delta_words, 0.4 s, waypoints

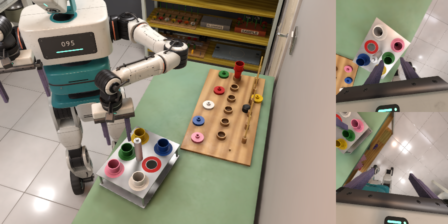R -489 739 805, 0 100 0, -98 0 -21, 128. L -180 865 713, 1 100 -1, -97 0 -24, 60. Base. Camera 1055, -1 72 70, 100 1 0

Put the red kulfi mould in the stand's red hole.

R right 0 tipaway 0 L right 72 down 3 away 135 ccw 1 close 1 B500500500
